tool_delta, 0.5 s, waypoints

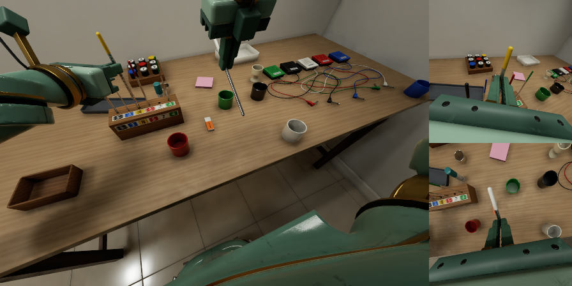R 26 161 335, -11 96 24, 92 1 40, 6. L -243 180 346, 13 27 95, 99 0 -14, 7. Base. Camera 1189, 0 82 57, 100 0 0

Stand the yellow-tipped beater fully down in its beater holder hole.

R500500500500500500495 L494500502500500500494 B500500500
